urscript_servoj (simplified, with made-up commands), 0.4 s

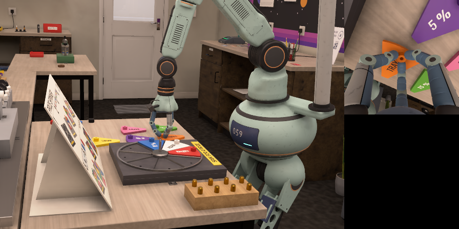R joints 23 31 128 11 14 65, 328 -149 25, 0 0 -100, -15 -99 0, 15, tips 0 -16 146, 13 7 146, -13 8 146. Torso joints 283. Base. Camera 1178 1100 500, -56 -79 -26, -82 57 5
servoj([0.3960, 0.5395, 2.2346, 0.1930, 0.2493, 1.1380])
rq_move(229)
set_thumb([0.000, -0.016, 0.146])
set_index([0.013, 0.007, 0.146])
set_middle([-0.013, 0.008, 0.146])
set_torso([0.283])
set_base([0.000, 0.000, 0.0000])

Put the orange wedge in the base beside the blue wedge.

servoj([0.3908, 0.4806, 2.2350, 0.1557, 0.3066, 1.1946])
rq_move(255)
set_thumb([0.000, -0.010, 0.144])
set_index([0.008, 0.005, 0.142])
set_middle([-0.007, 0.004, 0.143])
set_base([0.000, 0.000, -0.0002])
